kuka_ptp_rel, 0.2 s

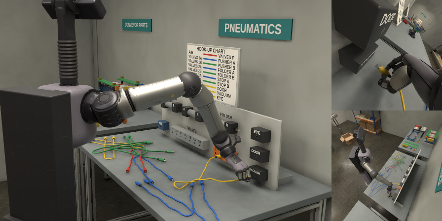R joints 122 47 -1 84 88 53 -21, 430 -527 884, 24 -14 -96, -55 -84 -1, 3, tips 15 27 90, 15 48 92, 6 38 52, -8 37 46. Torso joints 825. Base. Camera -932 -947 1488, 85 48 -23, 50 -87 1

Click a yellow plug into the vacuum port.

PTP_REL {A1 -0.77, A2 0.21, A3 0.84, A4 -1.56, A5 1.05, A6 0.12, A7 -1.77}
GRIP(0.0)
SET_thumb({thumb_x -0.4, thumb_y -1.1, thumb_z 0.6})
SET_index({index_x -0.6, index_y 1.0, index_z 1.1})
